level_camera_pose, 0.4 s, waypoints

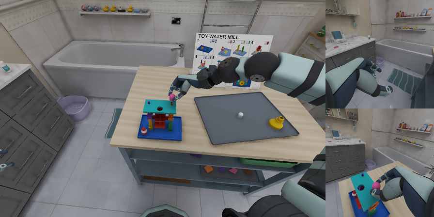R 37 337 363, -57 77 -29, -44 0 90, 9, tips 13 24 104, 13 53 105, 6 38 53, -9 36 47. L -467 396 157, 46 68 58, 79 -1 -62, 30, tips 13 -10 104, 12 -69 105, 5 -36 62, -9 -34 55. Base. Head -12 48. Camera 548, 0 74 67, 100 0 0
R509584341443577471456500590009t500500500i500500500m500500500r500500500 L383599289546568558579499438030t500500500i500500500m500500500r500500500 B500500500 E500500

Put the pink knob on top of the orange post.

R509586341442577472457500590000t502512497i502488496 L383599289546568557578499438031 E504500
